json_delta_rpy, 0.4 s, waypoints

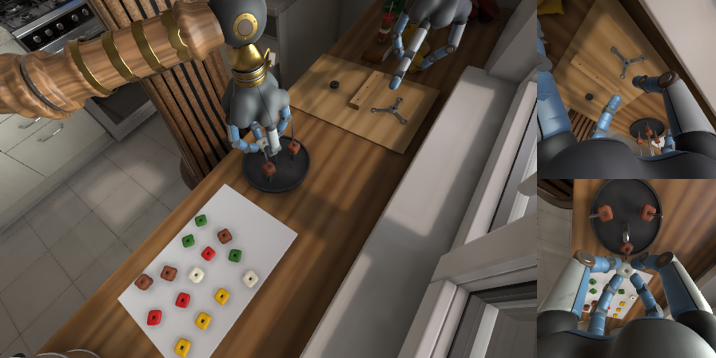R 583 -95 183, 0 0 -100, 97 -23 0, 28, tips 0 -25 176, 23 0 176, 0 22 176, -23 0 176. L 675 367 198, 0 0 -100, 98 20 0, 36, tips 0 28 179, 146 0 157, 0 -28 179, -146 0 157. Camera 904 -294 637, -44 26 -86, 66 74 -11

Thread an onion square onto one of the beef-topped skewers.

{"right": {"position": {"x": 0.0, "y": 0.1, "z": -20.7}, "grip": 0.07, "thumb": {"thumb_x": 0.0, "thumb_y": 2.1, "thumb_z": -1.1}, "index": {"index_x": -4.9, "index_y": 0.8, "index_z": -2.2}, "middle": {"middle_x": 0.1, "middle_y": -3.2, "middle_z": -1.5}, "ring": {"ring_x": 5.0, "ring_y": 1.0, "ring_z": -2.0}}, "left": {"position": {"x": 0.1, "y": -0.2, "z": 0.0}, "grip": 0.18, "thumb": {"thumb_x": 0.0, "thumb_y": -0.1, "thumb_z": 0.0}, "index": {"index_x": 0.1, "index_y": 0.0, "index_z": -0.1}, "middle": {"middle_x": 0.0, "middle_y": -0.1, "middle_z": 0.1}, "ring": {"ring_x": -0.1, "ring_y": 0.0, "ring_z": -0.1}}}
